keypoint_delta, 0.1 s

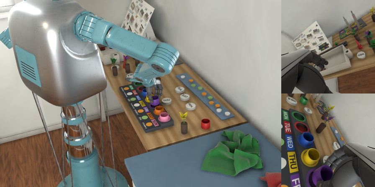R -4 912 1446, 0 100 0, 55 0 83, 35, tips 15 21 124, 21 71 125, 4 72 125. L -460 707 1916, 0 100 0, -72 0 -69, 96, tips 15 12 123, 21 -106 124, 4 -106 125. Base. Camera 983, -4 52 85, 100 8 0

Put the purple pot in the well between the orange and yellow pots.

R499502500509500512492499487t501511498i499493498m500496499 L500500500 B500500500
